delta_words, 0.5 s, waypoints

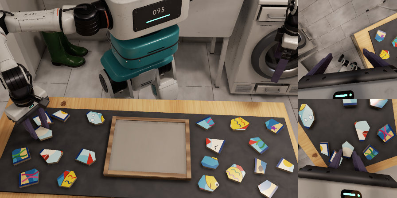R -384 879 599, 0 100 0, -57 0 -82, 41. L 480 789 826, 0 100 0, -33 0 -94, 128. Base. Camera 916, 0 76 65, 100 0 0

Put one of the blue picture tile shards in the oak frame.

R right 60 up 40 near 20 ccw 21 close 10 L near 1 tipaway 0 B500500500
